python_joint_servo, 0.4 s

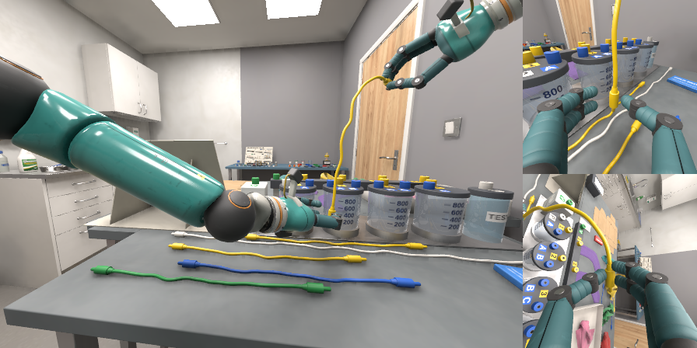R joints 104 63 -73 62 134 -46 -23, 701 -168 399, 58 69 -43, 46 16 88, 7, tips 0 -12 144, 12 10 146, -12 12 146. L joints 86 45 -99 99 -31 -38 -150, 598 -24 99, 75 -63 -20, -65 -76 -7, 32, tips 0 24 145, 12 -25 146, -12 -25 146. Torso joints 477. Base. Camera 198 22 241, 96 24 -14, 24 -97 0
right.servo_j([1.810, 1.100, -1.280, 1.087, 2.345, -0.808, -0.405])
right.gripper.move(0.007)
right.move_thumb(0.000, -0.012, 0.144)
right.move_index(0.012, 0.010, 0.146)
right.move_middle(-0.012, 0.012, 0.146)
left.servo_j([1.497, 0.783, -1.731, 1.732, -0.540, -0.659, -2.622])
left.gripper.move(0.032)
left.move_thumb(0.000, 0.024, 0.145)
left.move_index(0.012, -0.025, 0.146)
left.move_middle(-0.012, -0.025, 0.146)
torso.move(0.477)
base.move(0.000, 0.000, 0.000)

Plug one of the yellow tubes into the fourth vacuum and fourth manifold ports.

right.servo_j([1.810, 1.100, -1.279, 1.086, 2.346, -0.809, -0.406])
right.gripper.move(0.000)
right.move_thumb(0.000, 0.013, 0.129)
right.move_index(0.012, -0.010, 0.136)
right.move_middle(-0.012, -0.009, 0.136)
left.servo_j([1.497, 0.760, -1.727, 1.697, -0.540, -0.647, -2.617])
left.gripper.move(0.012)
left.move_thumb(0.000, 0.017, 0.143)
left.move_index(0.012, -0.018, 0.145)
left.move_middle(-0.012, -0.018, 0.145)
